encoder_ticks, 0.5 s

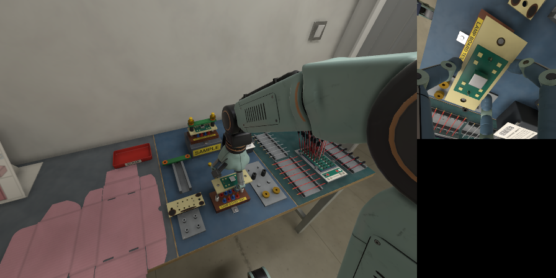R joints 2 -1 119 1 50 -3, 362 -10 121, 1 0 -100, 100 1 1, 65, tips 0 -44 147, 34 20 146, -34 20 146. Torso joints 153. Base. Camera 61 181 611, 70 -26 -66, -34 -94 0
2068,2039,3397,2055,2622,2017,65,0,-44,147,34,20,146,-34,20,146,153,0,0,2048

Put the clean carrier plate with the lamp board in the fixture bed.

2068,2063,3416,2055,2579,2016,51,0,-34,146,31,14,145,-31,14,145,153,0,0,2048
